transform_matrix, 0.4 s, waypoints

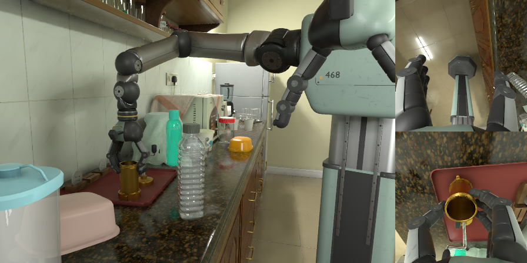R 408 -562 940, 0 0 -100, 46 -89 0, 50, tips 0 -34 144, 23 24 146, 0 33 146, -23 24 146. L 585 64 1152, 0 0 -100, 0 -100 0, 126, tips 0 76 145, 23 -74 147, 0 -74 147, -23 -74 147. Base. Camera 964 137 1191, -78 -60 -16, -61 79 1
right matrix: 0.890 0.457 -0.004 0.408 0.457 -0.890 -0.004 -0.562 -0.005 0.002 -1.000 0.940; gripper: 0.050; thumb: 0.000 -0.034 0.144; index: 0.023 0.024 0.146; middle: 0.000 0.033 0.146; ring: -0.023 0.024 0.146
left matrix: 1.000 0.000 -0.002 0.585 0.000 -1.000 0.002 0.064 -0.002 -0.002 -1.000 1.152; gripper: 0.126; thumb: 0.000 0.076 0.145; index: 0.023 -0.074 0.147; middle: 0.000 -0.074 0.147; ring: -0.023 -0.074 0.147
base: 0.000 0.000 0.000

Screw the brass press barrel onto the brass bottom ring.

right matrix: 0.844 0.536 -0.010 0.407 0.536 -0.844 -0.002 -0.562 -0.009 -0.004 -1.000 0.948; gripper: 0.035; thumb: 0.000 -0.006 0.136; index: 0.023 0.010 0.141; middle: 0.000 0.017 0.143; ring: -0.023 0.009 0.142
left matrix: 1.000 0.000 -0.001 0.586 0.000 -1.000 0.001 0.063 -0.001 -0.001 -1.000 1.151
